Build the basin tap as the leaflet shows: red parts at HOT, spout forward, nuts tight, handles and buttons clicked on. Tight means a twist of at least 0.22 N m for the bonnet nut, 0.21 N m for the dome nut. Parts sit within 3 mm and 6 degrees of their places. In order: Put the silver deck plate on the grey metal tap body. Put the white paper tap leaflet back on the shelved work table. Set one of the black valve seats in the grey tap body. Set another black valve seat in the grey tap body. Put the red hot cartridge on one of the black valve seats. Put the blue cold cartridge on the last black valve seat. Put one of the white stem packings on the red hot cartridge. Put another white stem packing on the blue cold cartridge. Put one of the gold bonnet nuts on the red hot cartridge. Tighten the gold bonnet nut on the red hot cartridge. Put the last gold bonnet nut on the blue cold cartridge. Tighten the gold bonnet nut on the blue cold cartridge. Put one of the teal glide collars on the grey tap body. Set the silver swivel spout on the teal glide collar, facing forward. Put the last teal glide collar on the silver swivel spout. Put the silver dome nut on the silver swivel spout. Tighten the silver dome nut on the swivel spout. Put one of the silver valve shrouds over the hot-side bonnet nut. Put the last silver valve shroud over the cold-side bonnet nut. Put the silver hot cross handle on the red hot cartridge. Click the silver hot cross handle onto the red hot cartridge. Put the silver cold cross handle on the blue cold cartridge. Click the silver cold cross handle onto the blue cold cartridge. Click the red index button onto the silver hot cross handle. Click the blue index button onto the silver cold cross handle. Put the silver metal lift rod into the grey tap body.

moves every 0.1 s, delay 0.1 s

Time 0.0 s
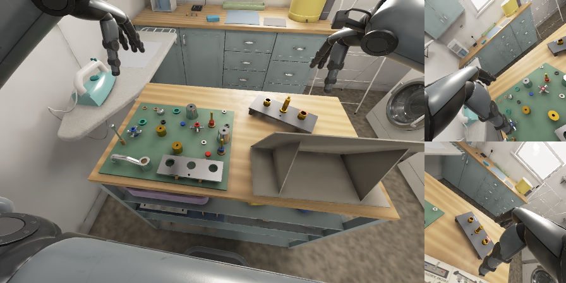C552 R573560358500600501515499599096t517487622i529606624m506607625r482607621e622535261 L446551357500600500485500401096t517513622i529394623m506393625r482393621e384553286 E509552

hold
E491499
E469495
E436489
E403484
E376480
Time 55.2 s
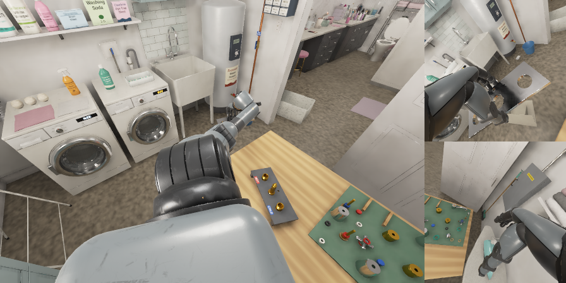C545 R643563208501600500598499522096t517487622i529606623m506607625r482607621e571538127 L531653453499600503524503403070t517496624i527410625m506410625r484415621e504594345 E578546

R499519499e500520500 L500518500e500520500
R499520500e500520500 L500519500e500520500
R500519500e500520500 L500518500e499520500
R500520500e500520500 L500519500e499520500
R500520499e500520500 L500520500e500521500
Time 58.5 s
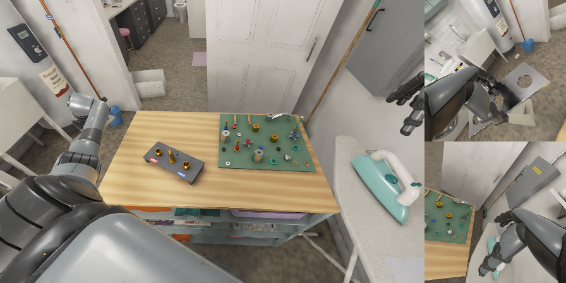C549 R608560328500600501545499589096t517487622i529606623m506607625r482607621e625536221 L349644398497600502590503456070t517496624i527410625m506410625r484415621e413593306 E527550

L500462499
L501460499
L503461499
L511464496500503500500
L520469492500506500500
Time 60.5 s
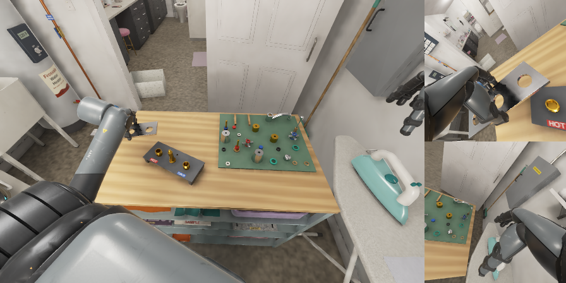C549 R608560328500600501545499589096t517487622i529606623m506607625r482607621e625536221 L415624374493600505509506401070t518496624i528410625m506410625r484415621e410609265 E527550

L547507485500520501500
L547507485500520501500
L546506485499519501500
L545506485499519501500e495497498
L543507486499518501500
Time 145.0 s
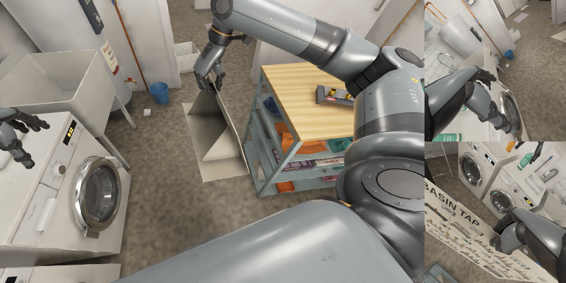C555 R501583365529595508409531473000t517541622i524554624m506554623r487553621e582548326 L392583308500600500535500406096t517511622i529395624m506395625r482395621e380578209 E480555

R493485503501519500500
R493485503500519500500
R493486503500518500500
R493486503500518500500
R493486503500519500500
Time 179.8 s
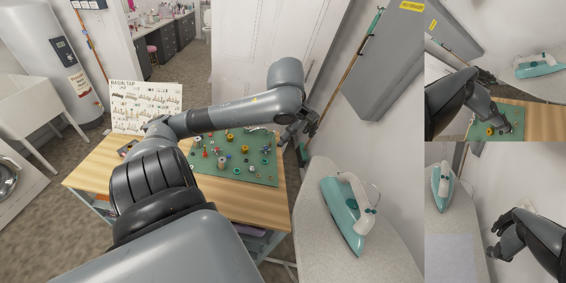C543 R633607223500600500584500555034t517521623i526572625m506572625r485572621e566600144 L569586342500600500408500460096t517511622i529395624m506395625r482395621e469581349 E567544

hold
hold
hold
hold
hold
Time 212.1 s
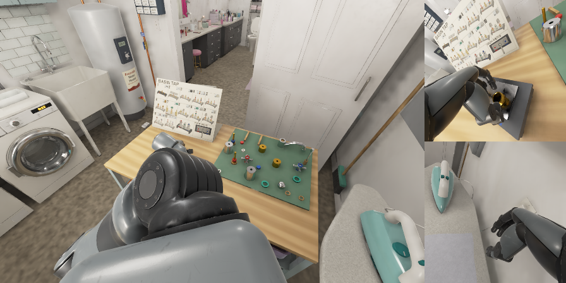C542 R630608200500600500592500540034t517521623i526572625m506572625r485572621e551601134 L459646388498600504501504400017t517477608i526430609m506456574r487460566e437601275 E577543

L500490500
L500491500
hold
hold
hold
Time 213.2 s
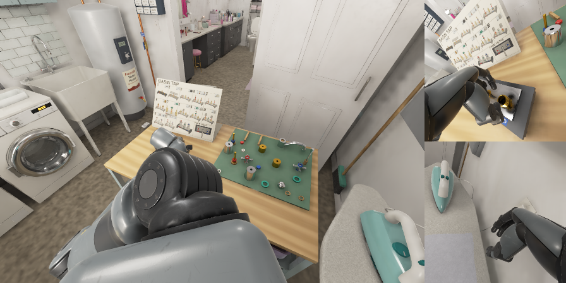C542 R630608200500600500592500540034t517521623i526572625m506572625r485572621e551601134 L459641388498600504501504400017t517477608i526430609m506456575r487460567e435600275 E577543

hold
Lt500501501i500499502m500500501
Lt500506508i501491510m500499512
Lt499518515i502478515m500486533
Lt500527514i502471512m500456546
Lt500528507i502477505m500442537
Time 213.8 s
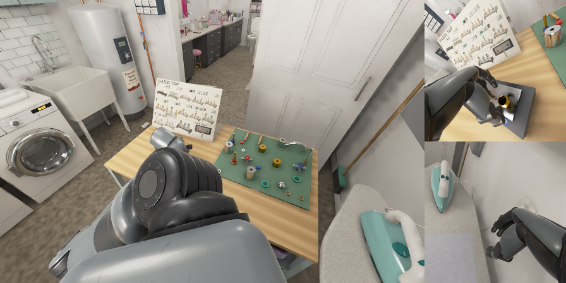C542 R630608200500600500592500540034t517521623i526572625m506572625r485572621e551601134 L459641388498600504501504400038t516488619i527415623m506452597r487460567e435600275 E577543

Li501488500m500455518
Li501494499m500475502
Lt500504499m500489499
Li500497499
Lm500496500
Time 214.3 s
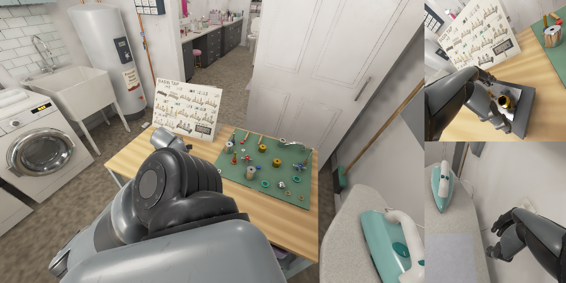C542 R630608200500600500592500540034t517521623i526572625m506572625r485572621e551601134 L459641388498600504501504400096t517512622i529396624m506395625r487460567e435600275 E577543

L501497501t500495501i500505500m500508500
L502491502t500489502i499512501m500512500
L508487510500502500500m500512500
L519489523500504500500t500488500i499511500m500512500
L530493535500505500500t500489500i499512500m500512500
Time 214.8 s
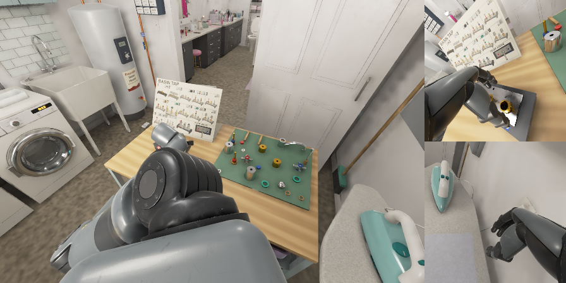C542 R630608201500600500592500540034t517521623i526572625m506572625r485572621e551601134 L462637391498600504499504400080t517502624i528406625m506405625r487460567e434599278 E577543

L537494544500506500500t500490500i499512500m500512500
L542494545500506500500t500489500i499512500m500512500
L546493541500507500500t500489500i499512500m500512500
L550492531500507500500t500491500i499510500m500510500
L555491520501507499500t500491500i500505500m500505500
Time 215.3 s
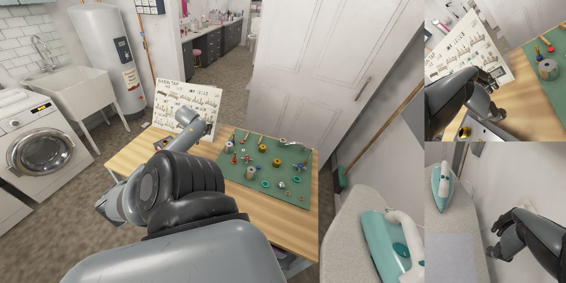C542 R630608200500600500592500540034t517521623i526572625m506572625r485572621e551601134 L484634413498600503487503401045t517486624i526425625m506424625r487460567e440601305 E577543

L556491503501507499500t500500499
L554491484500507500500t500496499i500504499m500503499r500500498
L550491468500506500500t500498500i500501500m500501500r500501500
L545492460501506500500t500498500i500501500r500501500
L540493458500507500500t500494500i500502500m500502500r500500498e501505494
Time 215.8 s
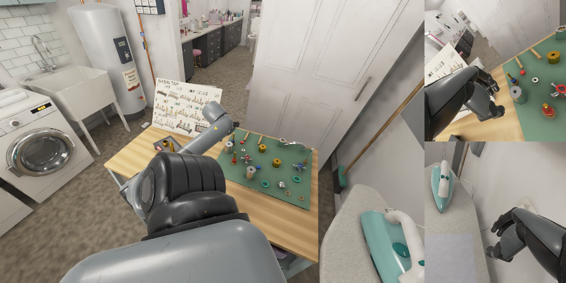C542 R630608200500600500592500540034t517521623i526572625m506572625r485572621e550601134 L512630407499600504476503403034t517480623i526430624m506429624r487460566e449604316 E577543

L535495461499506500500t500499500i500500501m500501500r500499500
L526500472499504500500t500496500i500502500m500502500r500499500
L514508486t500501500i500498500m500499500r500500502
L505510495500501499500
L500506499500501499500t500501500
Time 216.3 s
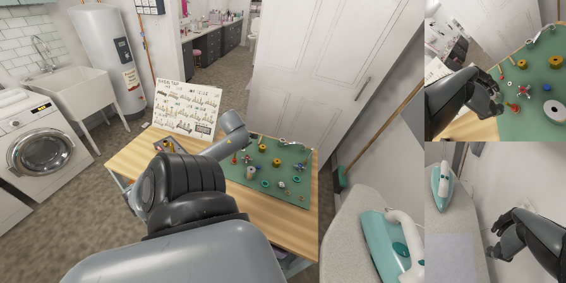C542 R630608200500600500592500540034t517521623i526572625m506572625r485572621e550601134 L526630392500600503469503405030t517477623i526430625m506430624r487460566e451607313 E577543

hold
hold
hold
L501500500e507506497
Le520518488
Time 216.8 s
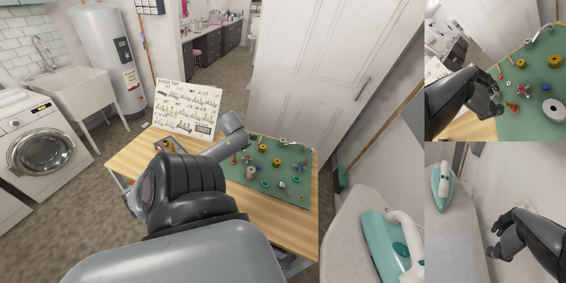C542 R630608200500600500592500540034t517521623i526572625m506572625r485572621e551601134 L526631392500600504468503405032t517478623i526429625m506429624r487460567e451607312 E577543

L501500499e531525482
L502500499e536525480
L502500499500501500500e538522481
L501501499e540518482
L501501499e531512487
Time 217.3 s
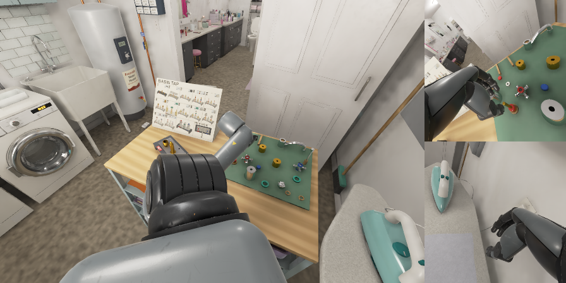C542 R630608201500600500592500540034t517521623i526572625m506572625r485572621e551601134 L526631392501600504468504405032t517478623i526429625m506429624r487460567e466618304 E577543

Le515505495
hold
hold
hold
L498506501t500499500i500501500m500501500e491497501
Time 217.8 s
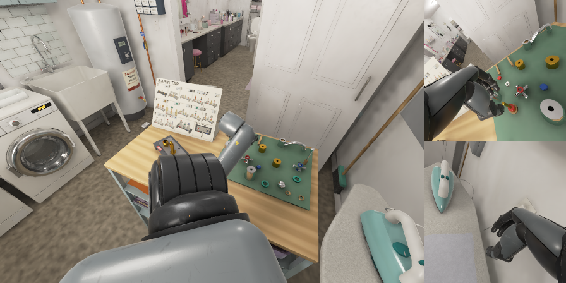C542 R630607200500600500592500540034t517521623i526572625m506572625r485572621e551601134 L526631392500600504468504405032t517478623i526429625m506429624r487460567e475622300 E577543

L497513502500499501500t500497500e481494502
L496521501t500493499i500503499m500503499r500500497e476492502
L497527501500499500500t500499500i500501500m500501500r500499500e480494498
L498529500t500496500i500503500m500502500r500500499e491498493
L500529500t500501500i500499500m500499500r500500501e497500492
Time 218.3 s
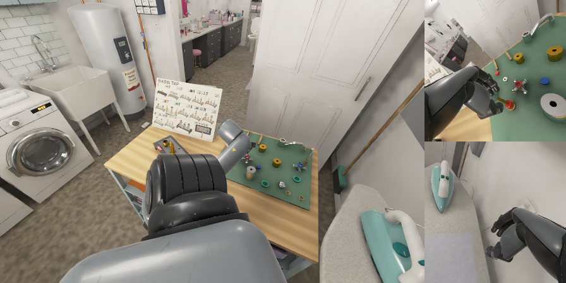C542 R630608200500600500592500540034t517521623i526572625m506572625r485572621e551601134 L525641393499600503469503405026t517474623i526431624m506431624r487460566e466619300 E577543

L501529499t500502500i500500501m500500501r500500501e494499495
L500527499i500499500r500500501e489496499
L499519500e492497500
L499512500e497499499
L500506500
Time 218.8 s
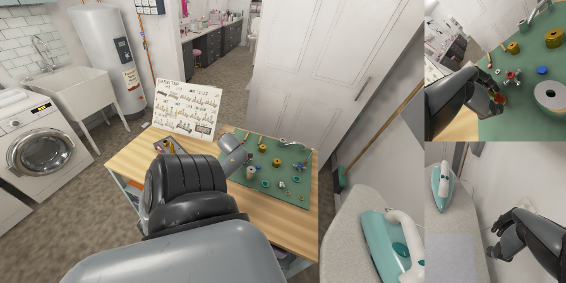C542 R630608200500600500592500540034t517521623i526572625m506572625r485572621e551601134 L525654393499600503469503405028t517476623i526431625m506431625r487460567e463618299 E577543

Lm500500499
hold
L500499500
hold
hold
Lt500496500i500504500m500504500
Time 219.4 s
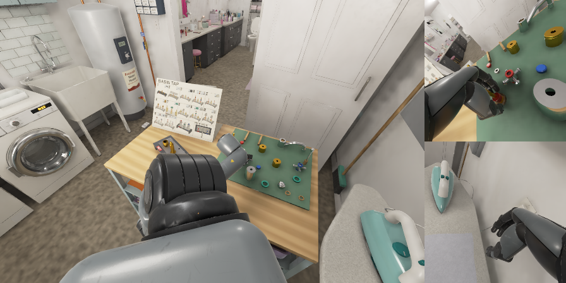C542 R630608200500600500592500540034t517521623i526572625m506572625r485572621e551601134 L525655393500600503469503405028t517476623i526431624m506431624r487460567e463618298 E577543

hold
Li500504500m500504500
Lt500497500i500504500m500504500
Lt500497500i500504500m500504500
Li500504500m500504500
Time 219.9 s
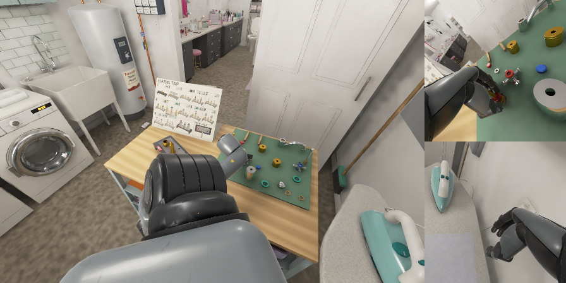C542 R630608200500600500592500540034t517521623i526572625m506572625r485572621e551601134 L525655393500600503469503405020t517472623i525435625m506436624r487460567e463618298 E577543

Lt500497500i500501500m500504500
Lt500502500i500499500m500504500
Lm500502500
Lt500497499i500503499m500501499
Lt501493499i500505499m500502499r500500497
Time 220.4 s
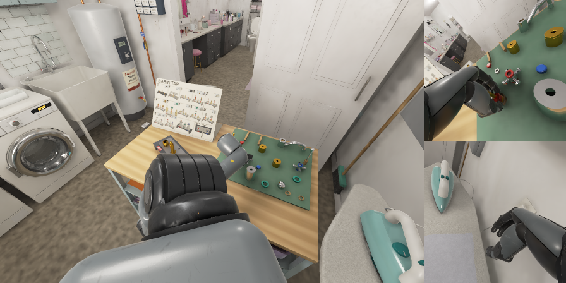C542 R630608200500600500592500540034t517521623i526572625m506572625r485572621e551601134 L525655393500600504469503405017t517472623i525436625m506440625r487460567e463618298 E577543

Lt500495499i500504499m500500499
L500498500m500501499r500500497
L500496500t501495499m500502499r500500497
L500492500i500504499r500500497
L500488500r500500497
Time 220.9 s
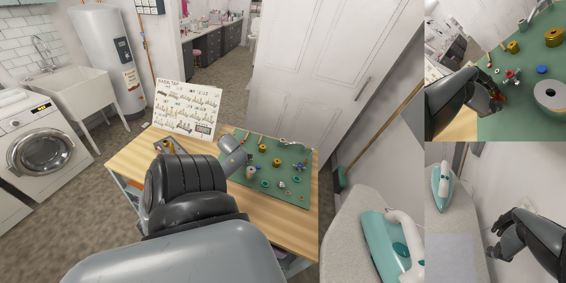C542 R630608200500600500592500540034t517521623i526572625m506572625r485572621e551601134 L525654393500600503469503405014t516470623i525437624m506440624r487460563e463618298 E577543

L500487500t501494499r500500497
L500489500
L500494500t501493498i500505499m500502499r500499498
Lt501492498m500503499r500499498
L500499500
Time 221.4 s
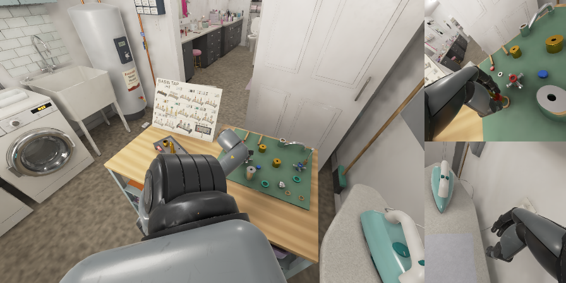C542 R630608200500600500592500540034t517521623i526572625m506572625r485572621e551601134 L525649393500600504469503405014t517469623i525437625m506441624r487459559e462618300 E577543

Li500506498r500499498
Lr500499499
L497499501
L493498504500502500500
L485497508500505500500
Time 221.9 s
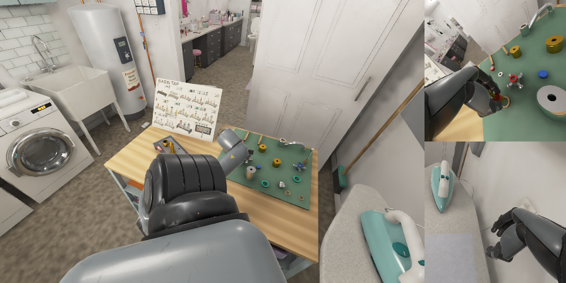C542 R630608200500600500592500540034t517521623i526572625m506572625r485572621e551601134 L525649393500600503469503405013t517469623i525438624m506441624r486458557e462618300 E577543

L476496512500508500500
L465494517499512500500
L456492521499515500500
L451491523499516500500
L450490522499516499500
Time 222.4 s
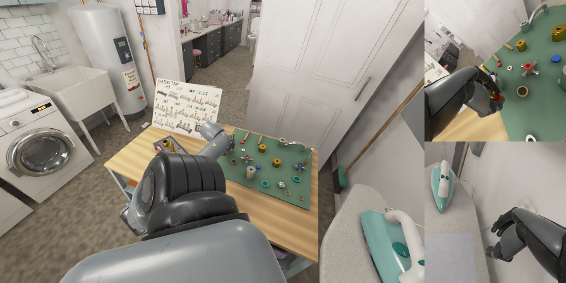C542 R630608200500600500592500540034t517521623i526572625m506572625r485572621e550601134 L510646400499600502452502412013t517469623i525438624m506441624r486458557e450610304 E577543

L449490522499517499500
L449489521499517500500
L449489518499517500500
L448489516499516499500
L448489514499516499500
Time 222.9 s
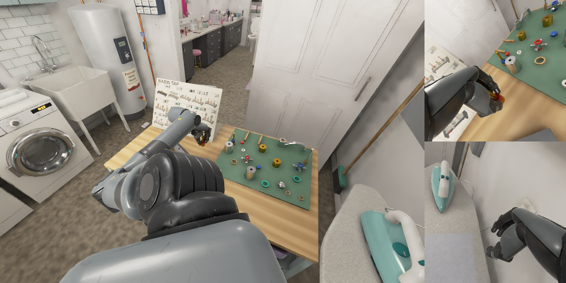C542 R630608200500600500592500540034t517521623i526572625m506572625r485572621e551601134 L483641411498600500427499432013t517469623i525438624m506441624r486458557e437594312 E577543

L448489511499516499500
L447489508499516499500
L447489504499516500500
L449490502500516500500
L452491501500515500500
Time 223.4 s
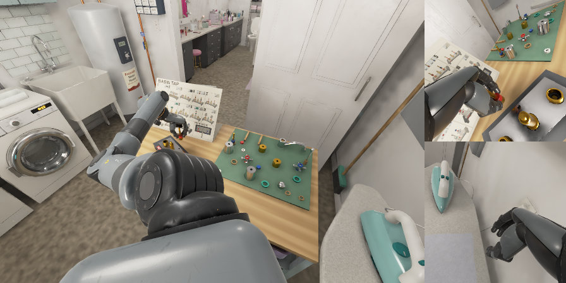C542 R630608200500600500592500540034t517521623i526572625m506572625r485572621e551601134 L454635416499600498410498456013t517469623i525438624m506441624r486458557e435584322 E577543

L462497500499511500500
L475508500499507500500
L486514500
L494514500
L498510500
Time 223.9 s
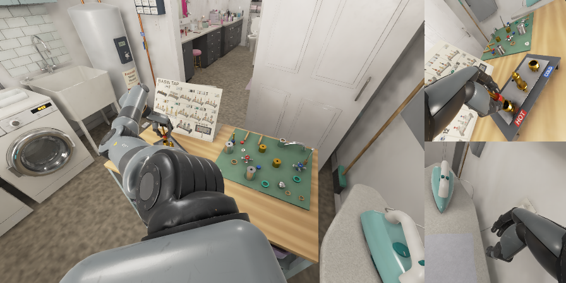C542 R630608200500600500592500540034t517521623i526572625m506572625r485572621e551601134 L436636417500600497404499473013t517469623i525438624m506441624r486458557e440577333 E577543

L500504499500500501500
hold
hold
hold
L499501501501500501500
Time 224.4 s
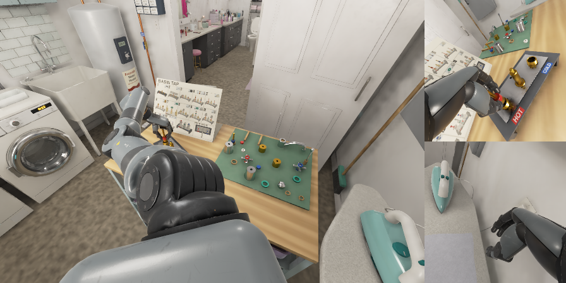C542 R630608200500600500592500540034t517521623i526572625m506572625r485572621e551601134 L435639417499600497404498473013t517469623i525438624m506441624r486458557e441577333 E577543

L498502501502500502500
hold
L499500500
hold
hold
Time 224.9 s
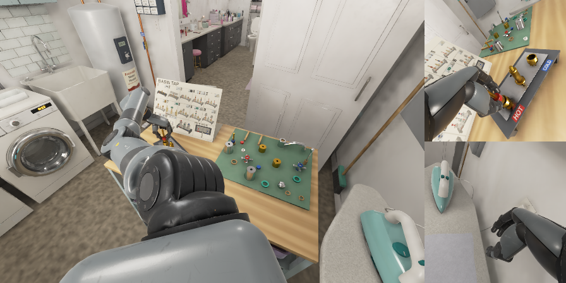C542 R630608200500600500592500540034t517521623i526572625m506572625r485572621e551601134 L435639417497600499404497473013t517469623i525438624m506441624r486458557e441578333 E577543

L501501500
L502501499t501491498m500502500
hold
hold
hold
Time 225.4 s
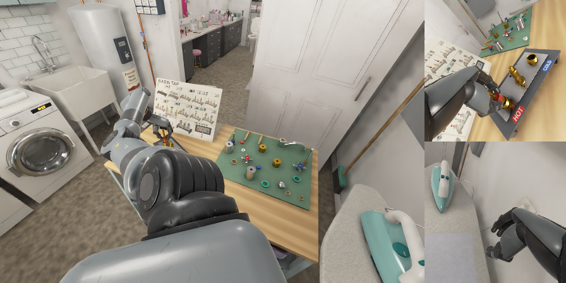C542 R630608200500600500592500540034t517521623i526572625m506572625r485572621e551601134 L435640417497600499404497473013t516469623i525438624m506441625r486458557e440578332 E577543

L499501500501499501500
L499502500
L499503500
L500503500501500500500
hold
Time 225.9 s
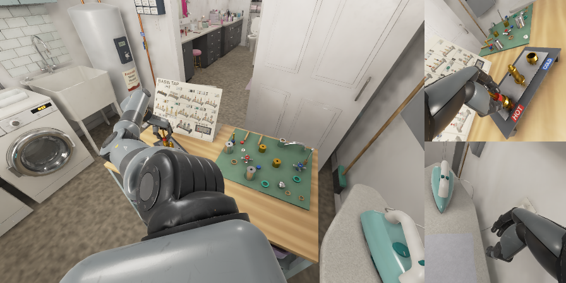C542 R630608200500600500592500540034t517521623i526572625m506572625r485572621e551601134 L435641417496600500404496472013t516469623i525438624m506441625r486458557e440579332 E577543

hold
hold
L500502499501500500500
L500504499502500499500
L499505499502501499500
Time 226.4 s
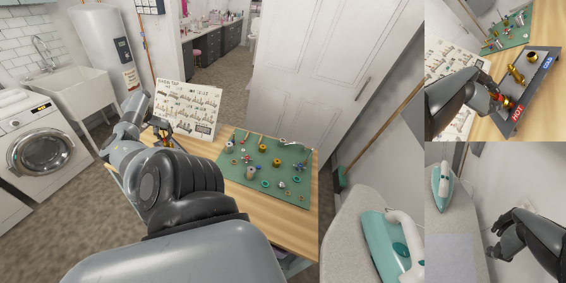C542 R630608200500600500592500540034t517521623i526572625m506572625r485572621e551601134 L435642417496600502404497472013t516469623i525438624m506441625r486458557e440580331 E577543

L500504499502501499500
L500503500
L500501500
hold
hold
Lt501494498i500504499
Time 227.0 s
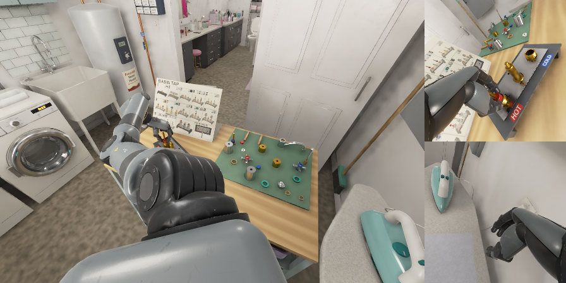C542 R630608201500600500592500540034t517521623i526572625m506572625r485572621e551601134 L435643417497600504404498473013t516469623i525438624m506441624r486458557e440581330 E577543

Lt500498500i500501500m500501500
Lt500501500i500499500m500499500
Lt500501500i500499500m500498500
Lt500501500i500498500m500497500
Lt500502500i500497500m500497501
Lt500505500i501494500m500491501r500501501
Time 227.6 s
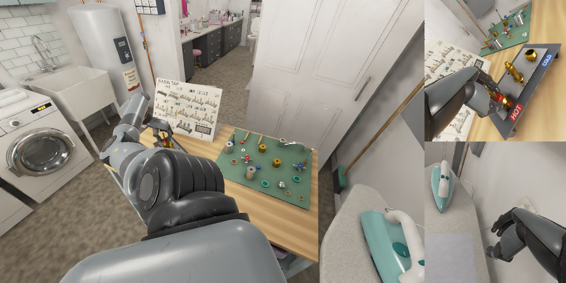C542 R630608200500600500592500540034t517521623i526572625m506572625r485572621e551601134 L435643417497600504404498473016t516471624i525436625m506440624r486458557e440581330 E577543

Lt500507500i501494500m500487501r500501505
Lt501505500m500486500r500502506
Lm500494500r500502506
Lm500501500r500501505
Lm500503500r500500504
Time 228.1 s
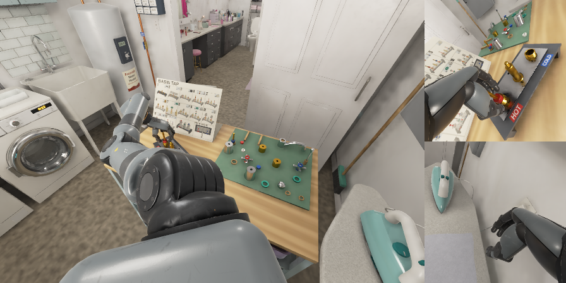C542 R630608200500600500592500540034t517521623i526572625m506572625r485572621e551601134 L435644417497600504404498473033t517477624i526429625m506426624r487460563e440581330 E577543

hold
hold
L500499500
L500495500
L499490500
L499479500
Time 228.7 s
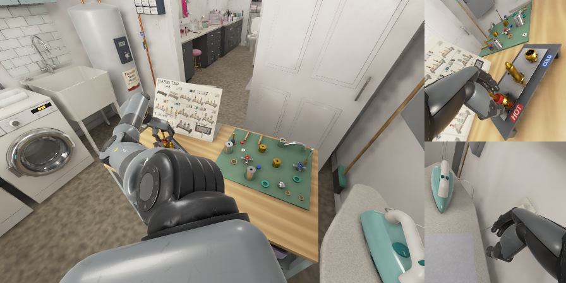C542 R630608200500600500592500540034t517521623i526572625m506572625r485572621e551601134 L435643417497600504404498473032t517478624i526429625m506429624r487460566e439581330 E577543

L500468500
L501460500
L504457500
L516461502e491488495
L530468504500501500500e494492498
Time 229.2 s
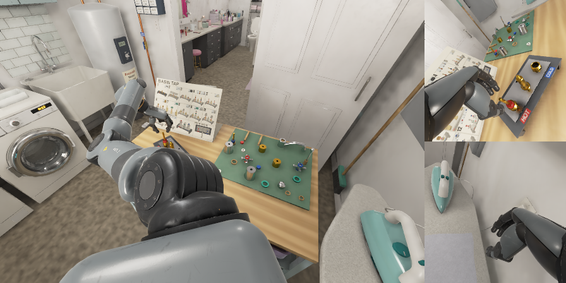C542 R630608200500600500592500540034t517521623i526572625m506572625r485572621e551601134 L436625417497600504404498473032t517478624i526429625m506429624r487460566e435576327 E577543

L544484506500502500500e501500502
L553498507499503499500e507505505
L557505507499503499500
L557507507500503499500
L557507506500503499500
